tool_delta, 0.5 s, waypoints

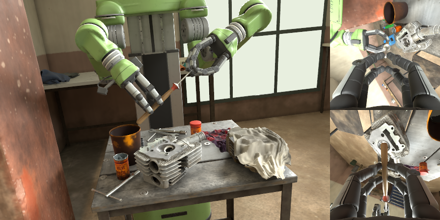R -49 190 668, 60 79 -17, -17 33 93, 7, tips 18 -12 146, 18 11 146, -18 11 145, -18 -12 145. L 71 103 701, -79 50 -36, 57 81 -12, 3, tips 19 11 146, 18 -8 147, -18 -7 146, -18 8 146. Base. Camera 398, -3 29 96, 100 9 0

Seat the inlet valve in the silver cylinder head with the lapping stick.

R499500500500500500493t500525486i499464476m499466479r499535478 L500500501500500500519t500509500i500489500m500489500r500509500 B500500500
